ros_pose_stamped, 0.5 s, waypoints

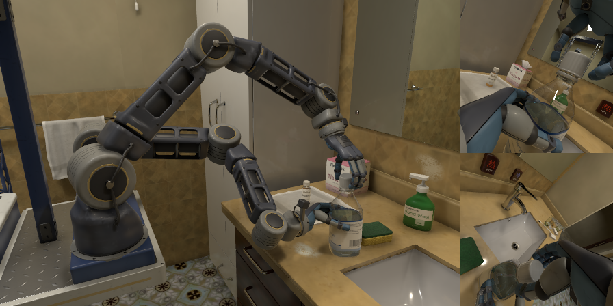R 776 -232 207, 0 0 -100, 8 -100 0, 51, tips 13 7 105, 18 71 105, 3 71 106, -10 70 102. L 772 -227 99, 83 -53 -18, -54 -84 -8, 65, tips 13 4 105, 18 -74 106, 3 -73 106, -10 -72 102. Camera 208 -820 519, 37 88 -29, 92 -39 -3
right_pose: {position: {x: 0.7756, y: -0.2319, z: 0.2071}, orientation: {x: -0.999, y: -0.042, z: 0.001, w: 0.000}}
right_gripper: {position: 0.0508}
right_thumb: {thumb_x: 0.0129, thumb_y: 0.0074, thumb_z: 0.1048}
right_index: {index_x: 0.0177, index_y: 0.0707, index_z: 0.1054}
right_middle: {middle_x: 0.0030, middle_y: 0.0709, middle_z: 0.1056}
right_ring: {ring_x: -0.0103, ring_y: 0.0703, ring_z: 0.1021}
left_pose: {position: {x: 0.7717, y: -0.2273, z: 0.0986}, orientation: {x: 0.727, y: -0.242, z: 0.624, w: 0.153}}
left_gripper: {position: 0.0651}
left_thumb: {thumb_x: 0.0126, thumb_y: 0.0039, thumb_z: 0.1049}
left_index: {index_x: 0.0180, index_y: -0.0741, index_z: 0.1056}
left_middle: {middle_x: 0.0030, middle_y: -0.0734, middle_z: 0.1057}
left_ring: {ring_x: -0.0097, ring_y: -0.0718, ring_z: 0.1022}

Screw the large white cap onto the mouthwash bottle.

right_pose: {position: {x: 0.7759, y: -0.2301, z: 0.2070}, orientation: {x: -0.898, y: -0.440, z: 0.000, w: 0.002}}
right_gripper: {position: 0.0506}
right_thumb: {thumb_x: 0.0130, thumb_y: 0.0074, thumb_z: 0.1049}
right_index: {index_x: 0.0176, index_y: 0.0703, index_z: 0.1054}
right_middle: {middle_x: 0.0030, middle_y: 0.0709, middle_z: 0.1057}
right_ring: {ring_x: -0.0103, ring_y: 0.0704, ring_z: 0.1020}
left_pose: {position: {x: 0.7715, y: -0.2268, z: 0.0984}, orientation: {x: 0.727, y: -0.242, z: 0.624, w: 0.153}}
left_gripper: {position: 0.0503}
left_thumb: {thumb_x: 0.0118, thumb_y: -0.0138, thumb_z: 0.1066}
left_index: {index_x: 0.0173, index_y: -0.0592, index_z: 0.1046}
left_middle: {middle_x: 0.0030, middle_y: -0.0666, middle_z: 0.1048}
left_ring: {ring_x: -0.0093, ring_y: -0.0690, ring_z: 0.1022}
